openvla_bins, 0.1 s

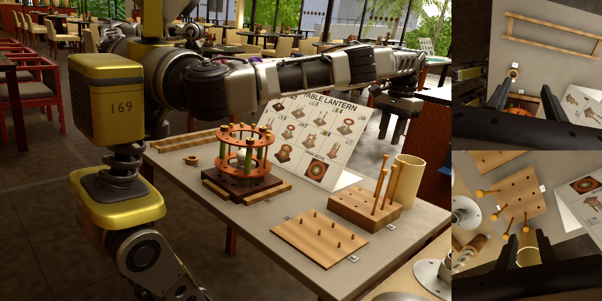R 455 -36 975, -7 92 39, -48 -37 79, 32. L -121 -209 1253, -6 92 39, 79 -19 59, 51. Base. Camera 1297, 7 -92 -38

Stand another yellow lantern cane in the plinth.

128 132 129 128 128 128 74 128 128 128 128 128 128 119 128 128 128
